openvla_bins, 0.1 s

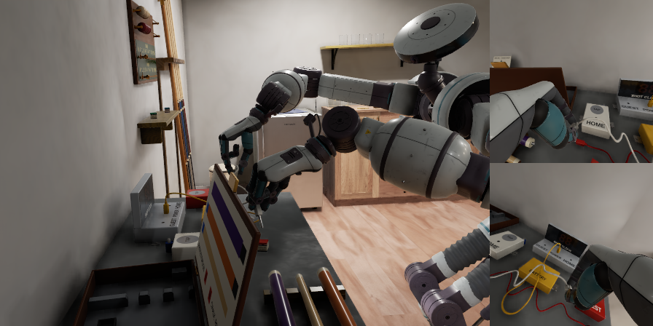R -31 17 1405, -4 100 5, -99 -3 -14, 0, tips 20 43 153, 25 71 155, 8 55 79. L 31 92 1037, -36 80 49, 80 -1 60, 1, tips 19 -41 153, 25 -69 155, 9 -56 79. Base. Camera 441, -4 -98 -20

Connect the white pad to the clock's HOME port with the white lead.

119 127 125 115 132 126 0 128 128 128 128 128 128 128 128 128 120 127 131 140 122 133 0 128 128 128 128 128 128 128 128 128 128 128 128
